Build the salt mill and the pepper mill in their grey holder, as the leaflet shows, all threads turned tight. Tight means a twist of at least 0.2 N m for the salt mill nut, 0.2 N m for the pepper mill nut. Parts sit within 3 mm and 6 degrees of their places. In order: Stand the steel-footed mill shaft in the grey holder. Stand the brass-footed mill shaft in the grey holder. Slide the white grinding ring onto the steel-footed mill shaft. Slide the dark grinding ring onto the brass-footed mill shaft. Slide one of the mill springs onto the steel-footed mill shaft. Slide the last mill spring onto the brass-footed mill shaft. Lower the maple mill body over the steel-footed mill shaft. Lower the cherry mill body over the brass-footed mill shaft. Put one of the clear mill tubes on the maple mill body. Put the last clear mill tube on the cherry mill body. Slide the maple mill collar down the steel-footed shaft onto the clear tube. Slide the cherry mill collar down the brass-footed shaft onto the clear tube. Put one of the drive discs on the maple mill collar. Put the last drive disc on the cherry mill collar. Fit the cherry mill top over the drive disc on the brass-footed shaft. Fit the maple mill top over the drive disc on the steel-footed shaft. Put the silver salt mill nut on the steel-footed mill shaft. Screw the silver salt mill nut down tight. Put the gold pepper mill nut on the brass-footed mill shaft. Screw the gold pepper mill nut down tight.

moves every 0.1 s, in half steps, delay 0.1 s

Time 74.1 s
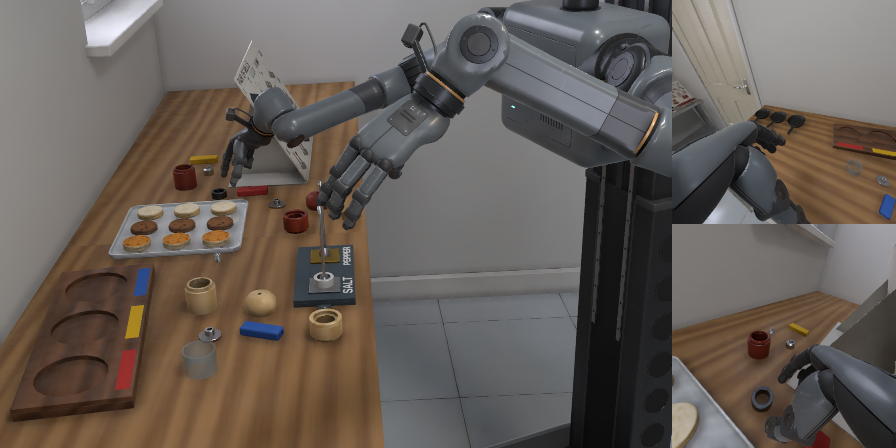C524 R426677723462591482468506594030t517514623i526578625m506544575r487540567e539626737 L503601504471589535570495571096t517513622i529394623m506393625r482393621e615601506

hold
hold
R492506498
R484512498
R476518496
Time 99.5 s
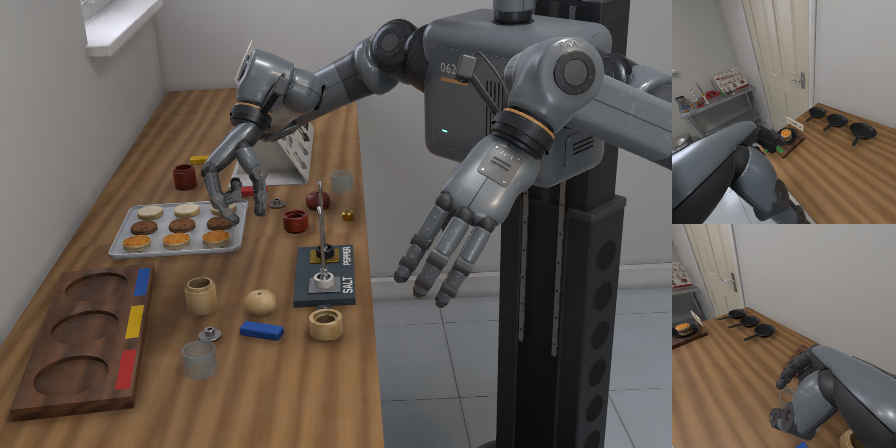C524 R454628553528586457407513465014t516525623i525567625m506544575r487540566e462624667 L520602456461589523541495591096t517513622i529394623m506393625r482393621e625601497

R419512568502528501500
R419512568502528501500
R419512568502528501500e518486549
R419512570503528499500
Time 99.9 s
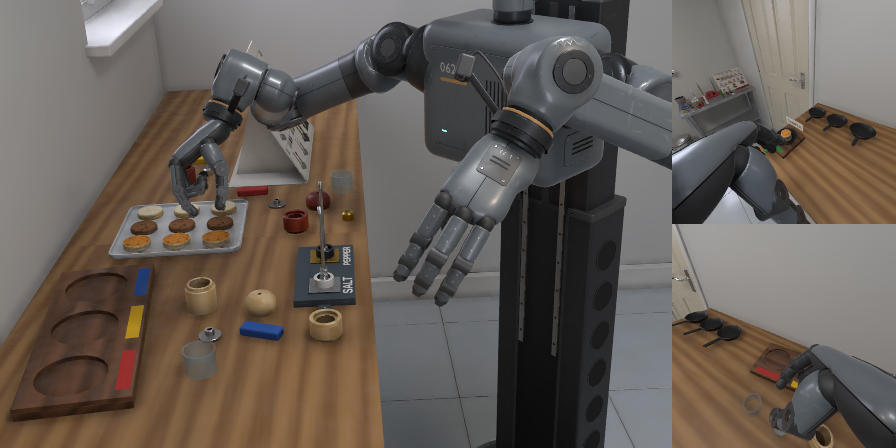C524 R436630568519586453402514485014t516525623i525567625m506544575r487540566e466622679 L520602457461589523541495591096t517513622i529394623m506393625r482393621e625601497

R419512570503528499500
R421512571502528501500
R424512572502528501500
R440512580502528501500
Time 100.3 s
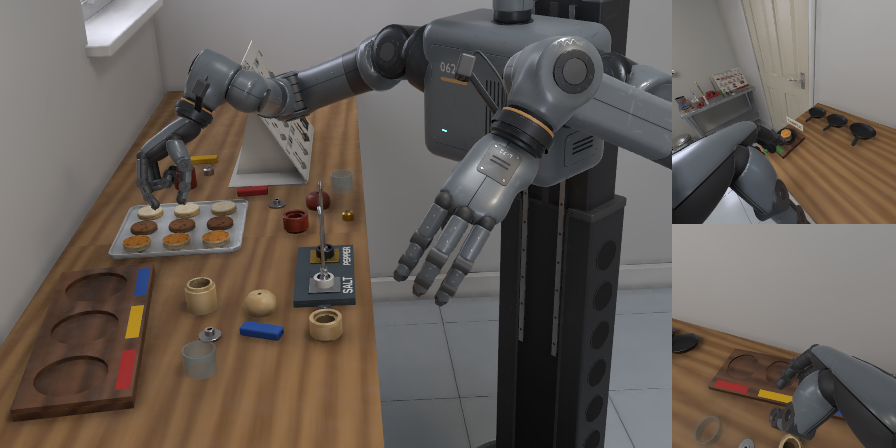C524 R418633583510587451401515506014t516525623i525567625m506544575r487540566e470621686 L520601457461589523541495591096t517513622i529394623m506393625r482393621e625601497

R459514589502530501500
R476516600502530501500
R487516604503528499500e549502552
R492518608504528500500
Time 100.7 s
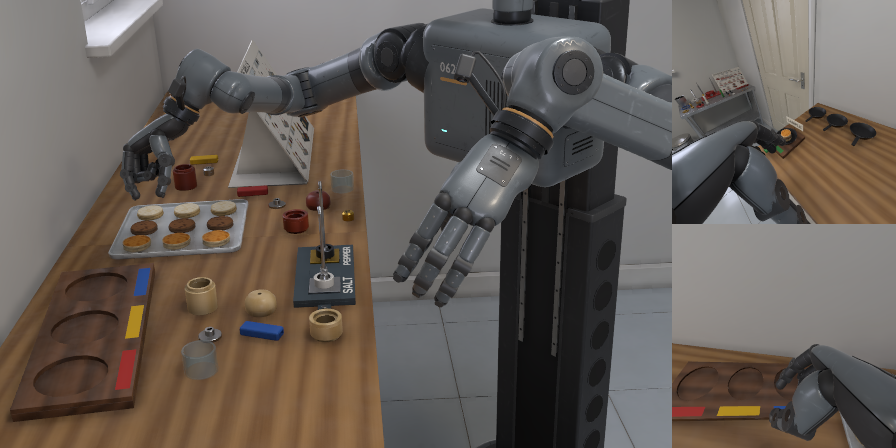C524 R409636603499587451405515527014t516525623i525567625m506544575r487540566e479622696 L520602457461589523541495591096t517513622i529394623m506393625r482393621e625601497

R492518608504528500500
R491518605503528499500
R491518605503528499500
R492518608502528501500
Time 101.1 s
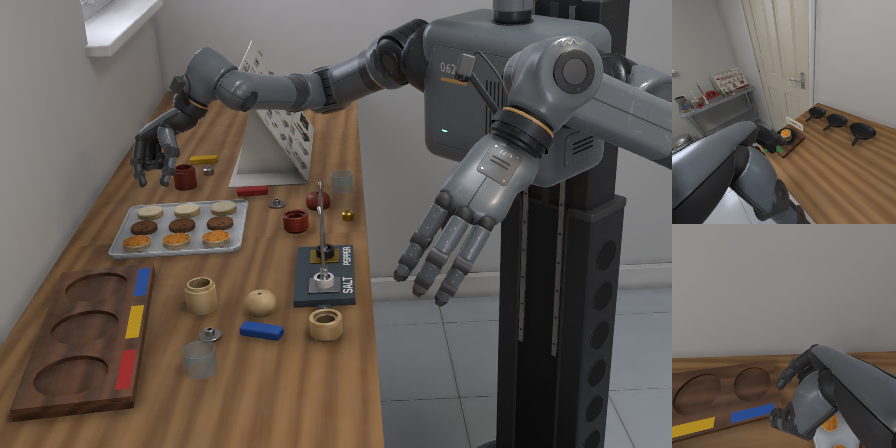C524 R407640627490588453413515546014t516525623i525567625m506544575r487540566e491625704 L520601457461589523541495591096t517513622i529394623m506393625r482393621e625601497

R493518606502528501500e553510524
R491518605503528499500e546506521
R491518605503528499500e541506515
R492518604503528499500e540508513
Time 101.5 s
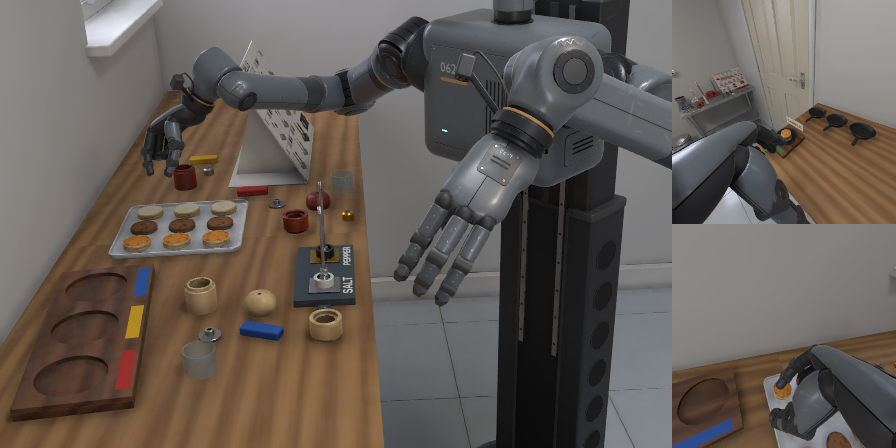C524 R404643650481588457424514563014t516525623i525567625m506544575r487540566e502628709 L520601457461589523541495591096t517513622i529394623m506393625r482393621e625601497

R491518605503530499500e534506511
R491518605503530499500e533504510
R491518605503528499500
R490518603504528501500
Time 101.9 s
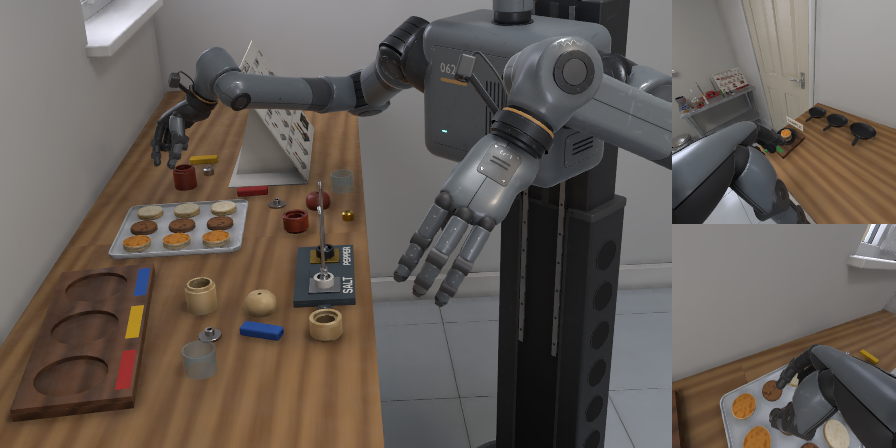C524 R402647673473589463440514578014t516525623i525567625m506544575r487540566e509629711 L520601457461589523541495591096t517513622i529394623m506393625r482393621e625601497

R490518603504528501500
R489516605503528499500e511498504
R492518604503528499500e507496505
R492518604502528501500e503498503
